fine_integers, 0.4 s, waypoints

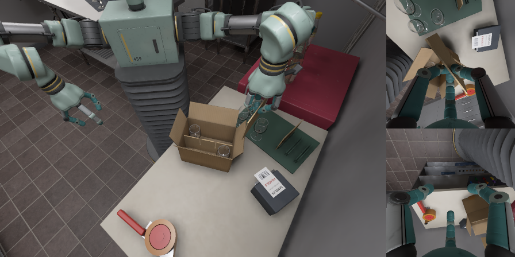R 390 -184 261, 2 21 -98, -35 92 19, 75, tips 0 -45 146, 40 23 146, -39 23 146. L 460 388 323, 2 2 -100, 66 75 3, 0, tips 0 9 146, 6 -5 144, -6 -5 145. Base. Camera 800 198 754, -55 -2 -83, 5 100 -6
39017,-18409,26066,-5462,30217,3128,7477,0,-4518,14635,3954,2252,14636,-3941,2266,14641,46002,38843,32341,11114,29301,413,0,0,872,14575,575,-487,14437,-590,-467,14459,0,0,0

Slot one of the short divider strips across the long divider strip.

39017,-18409,26066,-5460,30221,3128,7517,0,-4595,14684,3969,2232,14631,-3980,2236,14632,45458,27856,31341,10091,29626,395,267,0,-650,13670,-630,694,13441,713,714,13366,27,72,3
